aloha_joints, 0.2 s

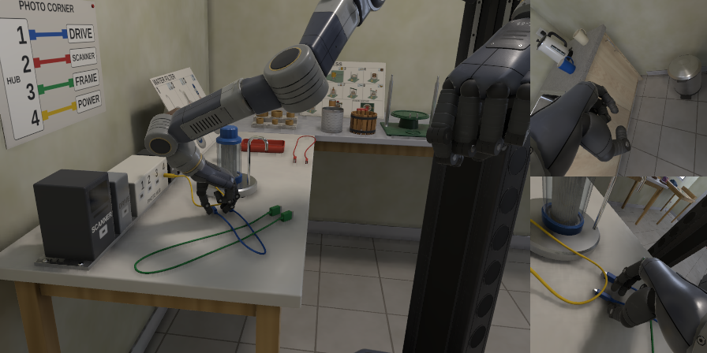R joints -19 55 101 56 -93 -93 150, 354 -343 21, -7 -12 -99, -99 13 5, 21, tips 15 29 124, 24 65 126, 6 65 125, -10 41 66, -21 39 60. L joints 85 59 -74 131 53 -90 31, 388 280 309, 0 0 -100, -100 0 0, 12, tips 17 -28 107, 17 -66 108, 6 -43 74, -10 -40 66, -22 -39 60. Torso joints 667. Base. Camera 761 503 433, -51 -79 -33, -85 53 2
[1.484, 1.023, -1.292, 2.294, 0.919, -1.578, 0.545, 0.12, 0.017, -0.028, 0.107, 0.017, -0.066, 0.108, 0.006, -0.043, 0.074, -0.010, -0.040, 0.066, -0.022, -0.039, 0.060, -0.338, 0.953, 1.762, 0.980, -1.616, -1.616, 2.613, 0.22, 0.015, 0.029, 0.124, 0.024, 0.065, 0.126, 0.006, 0.065, 0.125, -0.010, 0.041, 0.066, -0.021, 0.039, 0.060, 0.667, 0.000, 0.000, 0.000]

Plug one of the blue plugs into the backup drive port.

[1.483, 1.023, -1.293, 2.294, 0.918, -1.578, 0.545, 0.12, 0.017, -0.028, 0.107, 0.017, -0.066, 0.108, 0.006, -0.044, 0.073, -0.010, -0.040, 0.065, -0.021, -0.039, 0.059, -0.316, 0.944, 1.755, 0.961, -1.613, -1.607, 2.612, 0.22, 0.015, 0.028, 0.124, 0.024, 0.065, 0.125, 0.006, 0.064, 0.125, -0.010, 0.041, 0.066, -0.020, 0.039, 0.060, 0.667, 0.000, 0.000, 0.000]
